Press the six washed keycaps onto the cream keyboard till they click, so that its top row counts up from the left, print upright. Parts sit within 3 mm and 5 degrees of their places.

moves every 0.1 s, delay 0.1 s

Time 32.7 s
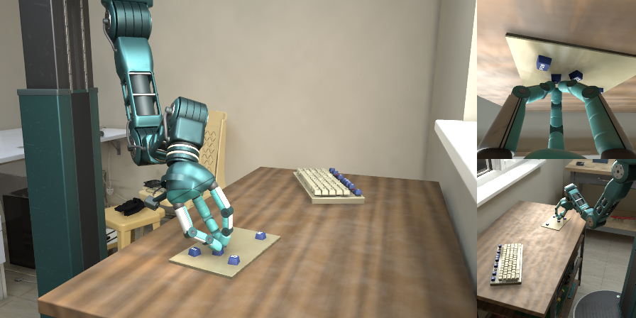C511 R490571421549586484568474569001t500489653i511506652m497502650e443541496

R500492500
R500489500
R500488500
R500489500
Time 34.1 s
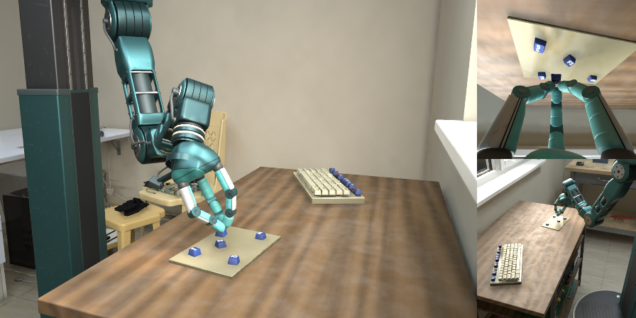C511 R494562425546587483570477568001t500489653i510506652m497502650e448539495

R542490536501499500500
R546493540501497499500
R547495542502496499500
R547497543502495499500
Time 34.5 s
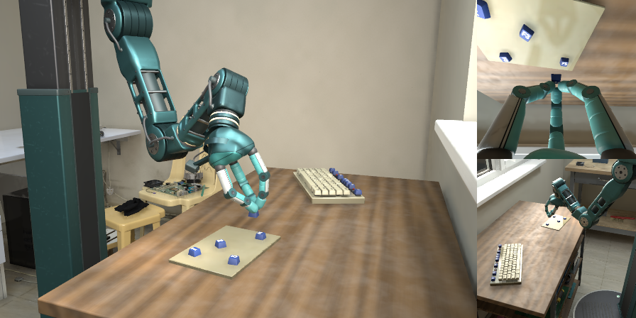C511 R512558441546588484569477569001t500489653i510506652m497502650e457538501

R547498544501495498500
R546498545501495498500
R545499545501494498500
R544499545501493498500
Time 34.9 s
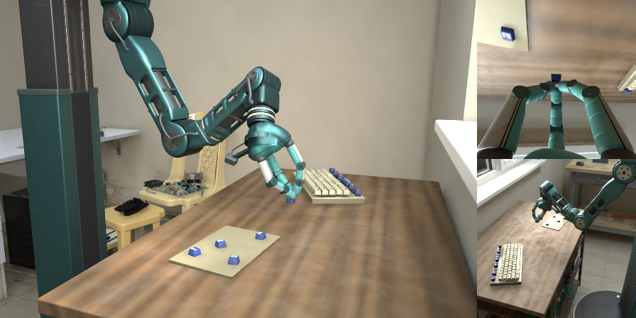C511 R532557460548587489563474573001t500489653i510506652m497502650e466535507

R543500547501493498500
R542500548500493497500
R541501548500493497500
R541501548500493498500
